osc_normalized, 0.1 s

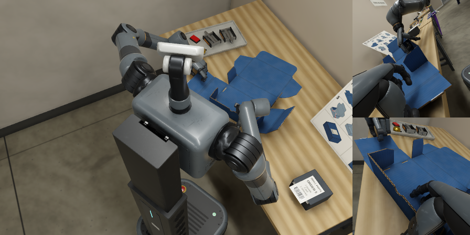R 420 -23 828, -36 15 -92, 86 44 -26, 75, tips 16 -17 118, 29 103 124, 6 44 75, -13 40 67. L 497 276 836, 0 -20 -98, -2 98 -20, 31, tips 17 -14 108, 27 -78 109, 6 -44 75, -13 -40 67. Base. Camera -396 -408 2219, 39 38 -84, 64 -76 -5

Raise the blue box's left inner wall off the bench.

[0.000, 0.000, 0.000, 0.000, 0.000, 0.000, -0.23, 0.000, 0.000, 0.000, 0.000, 0.000, 0.000, 0.000, 0.000, 0.000, 0.000, 0.000, 0.000, -0.001, -0.023, 0.036, 0.000, 0.000, 0.000, 0.46, 0.000, 0.000, 0.000, 0.000, 0.000, 0.000, 0.000, 0.000, 0.000, 0.000, 0.000, 0.000, 0.000, 0.000, 0.000]
